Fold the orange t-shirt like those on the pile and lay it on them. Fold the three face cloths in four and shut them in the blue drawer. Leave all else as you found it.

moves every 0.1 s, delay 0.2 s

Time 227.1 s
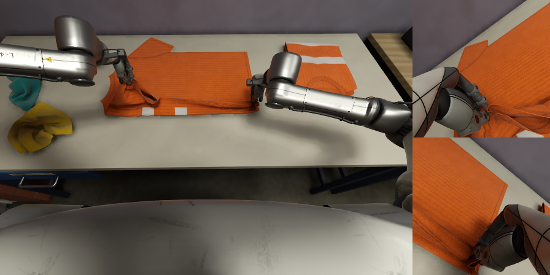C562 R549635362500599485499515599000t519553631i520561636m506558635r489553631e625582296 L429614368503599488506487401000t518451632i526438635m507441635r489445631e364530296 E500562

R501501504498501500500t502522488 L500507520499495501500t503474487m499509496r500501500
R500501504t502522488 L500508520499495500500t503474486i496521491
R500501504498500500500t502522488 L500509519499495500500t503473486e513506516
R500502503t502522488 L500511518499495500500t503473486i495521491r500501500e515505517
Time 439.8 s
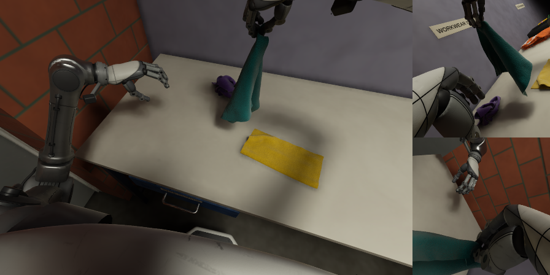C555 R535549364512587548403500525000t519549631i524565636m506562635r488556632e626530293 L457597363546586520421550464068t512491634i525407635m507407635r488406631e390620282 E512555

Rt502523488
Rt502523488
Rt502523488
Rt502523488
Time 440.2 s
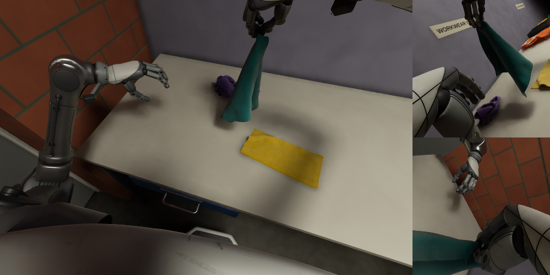C555 R535549364512587548403500525000t519549631i524565636m506562635r488556632e626530293 L457597363546586520421550464068t512491634i525407635m507407635r488406631e390620282 E512555

Rt502523488
Rt502523488
Rt502523488
Rt502523488
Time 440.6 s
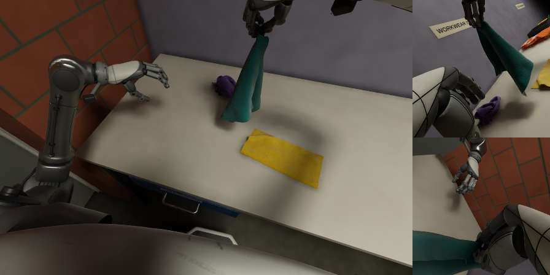C555 R535549364512587548403500525000t519549631i524565636m506562635r488556632e626530293 L457597363546586520421550464068t512491634i525407635m507407635r488406631e390620282 E512555

Rt502523488
Rt502523488
Rt502523488
Rt502523488
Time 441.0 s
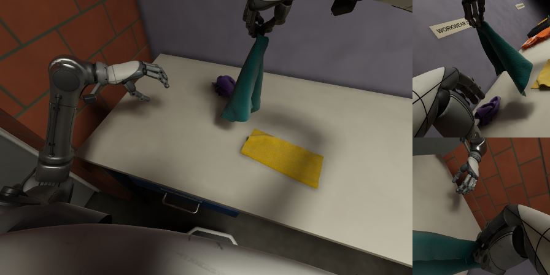C555 R535549364512587548403500525000t519549631i524565636m506562635r488556632e626530293 L457597363546586520421550464068t512491634i525407635m507407635r488406631e390620282 E512555

Rt502523488
Rt502523488
Rt502523488
Rt502523488
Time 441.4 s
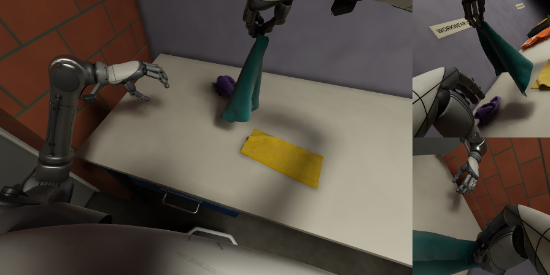C555 R535549364512587548403500525000t519549631i524565636m506562635r488556632e626530293 L457597363546586520421550464068t512491634i525407635m507407635r488406631e390620282 E512555

Rt502523488
Rt502523488
Rt502523488
Rt502523488
Rt502523488
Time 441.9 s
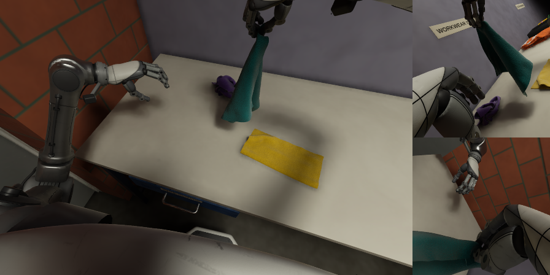C555 R535549364512587548403500525000t519549631i524565636m506562635r488556632e626530293 L457597363546586520421550464068t512491634i525407635m507407635r488406631e390620282 E512555

Rt502523488
Rt502523488
Rt502523488
Rt502523488
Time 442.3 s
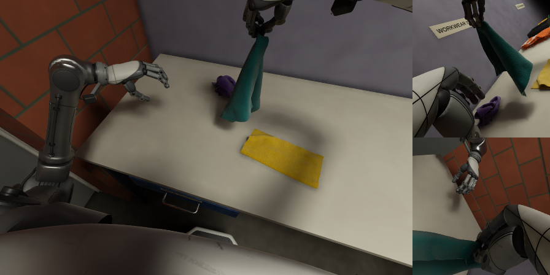C555 R535549364512587548403500525000t519549631i524565636m506562635r488556632e626530293 L457597363546586520421550464068t512491634i525407635m507407635r488406631e390620282 E512555

Rt502523488
Rt502523488
Rt502523488
Rt502523488
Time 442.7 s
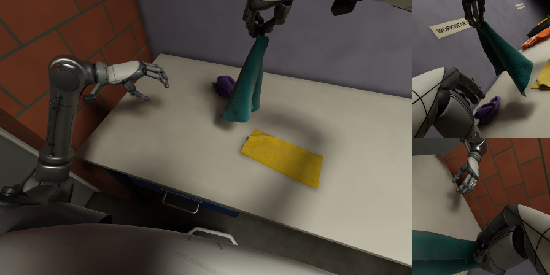C555 R535549364512587548403500525000t519549631i524565636m506562635r488556632e626530293 L457597363546586520421550464068t512491634i525407635m507407635r488406631e390620282 E512555

Rt502523488
Rt502523488
Rt502523488
Rt502523488
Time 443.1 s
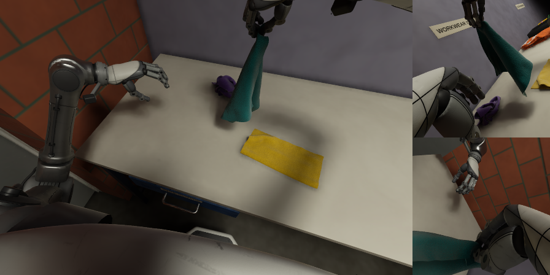C555 R535549364512587548403500525000t519549631i524565636m506562635r488556632e626530293 L457597363546586520421550464068t512491634i525407635m507407635r488406631e390620282 E512555

Rt502523488
Rt502523488 L502499499499500500500
Rt502523488 L506499501497500498500
Rt502523488 L510499504494499496500t500499500i500501500m500501500r500501500
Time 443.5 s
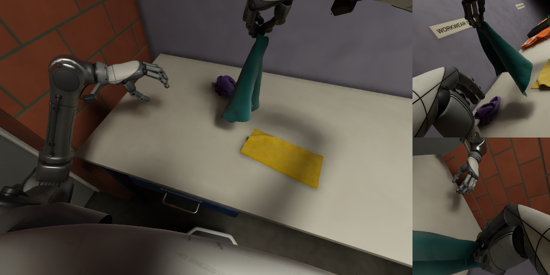C555 R535549364512587548403500525000t519549631i524565636m506562635r488556632e626530293 L457597363546587520421550464068t512491634i525407635m507407635r488406631e390620282 E512555

Rt502523488 L515500506490498494500
Rt502523488 L518500507488497493500t500498500r500502500
Rt502523488 L519500508487497492500i500501500m500501500e518504514
Rt502523488 L519499508487497492500r500502500e519504513
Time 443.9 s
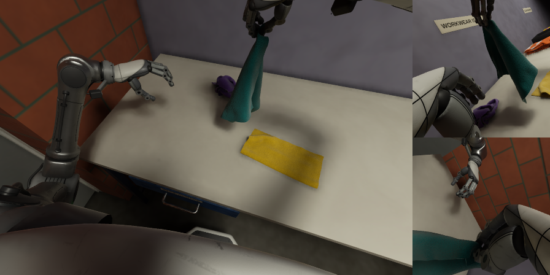C555 R535549364512587548403500525000t519549631i524565636m506562635r488556632e626530293 L464597366554584508427551454066t512490634i525408635m507408635r488408631e394620286 E512555

Rt502523488 L518500508487497492500t500495500i499503500m500502500e517503512
Rt502523488 L518500508487497492500t500499500i500501500m500501500e516503511
Rt502523488 L518500507488497492500t500498500i500502500r500501500e516504510
Rt502523488 L519500507488497493500t500493500i500504500m500503500r500502500e517503509
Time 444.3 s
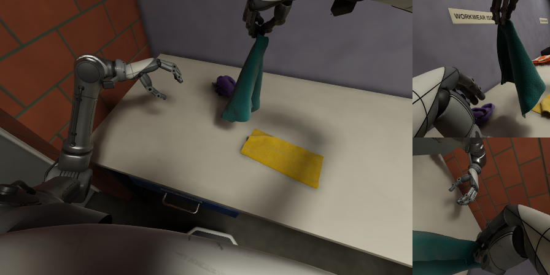C555 R535549364512587548403500525000t519549631i524565636m506562635r488556632e626530293 L471597369562578495434549442062t512487634i525410635m507409636r488409631e401622291 E512555

Rt502523488 L519500508487497493500t500499500i500502500
Rt502523488 L518500508487497492500t500496500i500503500r500502500
Rt502523488 L518500507487497492500t500502500i500501500
Rt502523488 L518501507487497492500t500501500m500502500r500502500
